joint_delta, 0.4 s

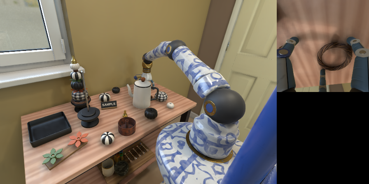R joints 23 65 8 52 -7 63 24, 651 -207 773, 0 0 -100, 76 -65 0, 140, tips 0 -78 147, 68 39 146, -68 39 146. Torso joints 468. Base. Camera -49 442 1258, 68 -56 -47, -62 -78 4

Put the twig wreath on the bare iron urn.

R501503501494501503498489t500505501i494497502m507497502 B500500500
